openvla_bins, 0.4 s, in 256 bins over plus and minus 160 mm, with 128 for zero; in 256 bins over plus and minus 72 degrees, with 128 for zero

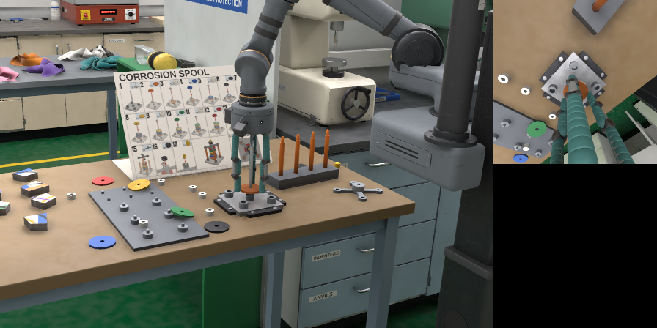R 10 49 1559, -2 95 31, 91 -11 39, 52. Camera 1401, 3 -95 -32

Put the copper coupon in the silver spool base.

128 128 128 128 128 128 128
